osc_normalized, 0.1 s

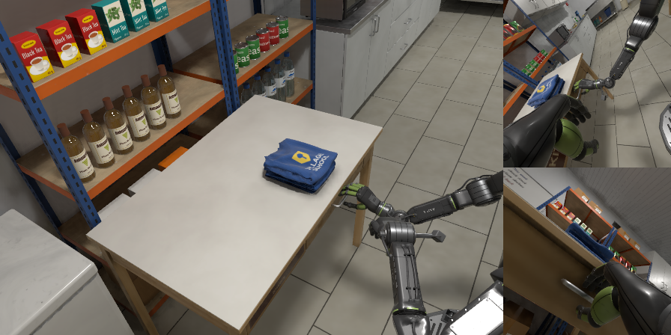R 629 -151 733, 91 -1 -42, 42 0 91, 34, tips 15 22 124, 21 71 126, 4 71 125, -13 72 122, -27 74 109. L 371 133 912, 5 -7 -100, -47 88 -9, 40, tips 14 -20 125, 21 -75 125, 4 -74 125, -13 -75 122, -28 -77 110. Base. Camera 206 924 1872, 49 -59 -64, -82 -57 -10

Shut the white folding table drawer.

[-0.054, 0.000, 0.013, -0.002, -0.013, 0.000, -0.58, 0.000, -0.011, 0.001, 0.000, 0.006, 0.001, 0.000, 0.006, 0.001, 0.000, 0.006, 0.001, 0.000, 0.018, -0.005, 0.000, 0.000, 0.000, 0.000, 0.000, 0.000, 0.16, 0.000, 0.000, 0.000, 0.000, 0.000, 0.000, 0.000, 0.000, 0.000, 0.000, 0.000, 0.000, 0.000, 0.000, 0.000, 0.000, 0.000, 0.000]
